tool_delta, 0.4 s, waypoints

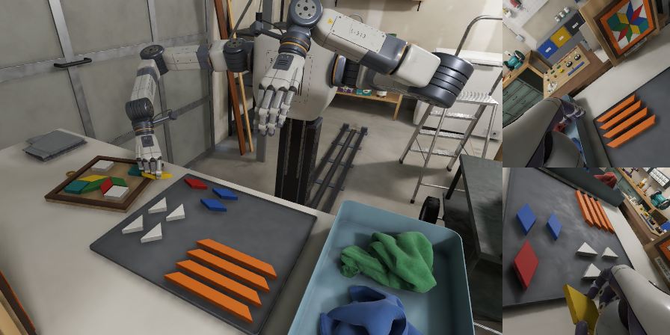R -301 551 851, 0 100 -1, 40 0 -92, 21, tips 17 22 107, 17 70 108, 6 45 63, -10 42 57, -22 42 52. L 51 249 620, 0 100 0, 45 0 89, 96, tips 15 12 123, 21 -106 124, 4 -106 125, -13 -107 122, -28 -104 102. Base. Camera 608, 1 52 86, 100 -3 0

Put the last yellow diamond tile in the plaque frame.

R424438505500500484485t500511496i502489495m500500500r500500500l500500500 B500500500
